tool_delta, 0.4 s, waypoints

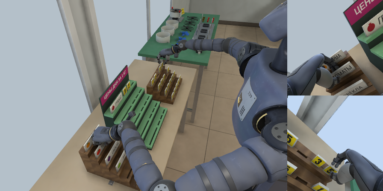R 108 771 1290, -18 96 19, -92 -24 32, 19, tips 15 30 124, 23 64 126, 6 63 126, -10 40 66, -21 39 60. L -221 747 559, -22 97 9, 91 24 -35, 18, tips 15 -30 124, 24 -63 125, 6 -64 126, -10 -40 66, -22 -39 60. Base. Camera 1729, -3 64 76, 100 4 0

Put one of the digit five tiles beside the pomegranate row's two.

R502499506500500500500t500500500i500500500m500500500r500500500l500501499 L500500500500500500499t500500500i500500500m500500500r500500500l500500500 B500500500
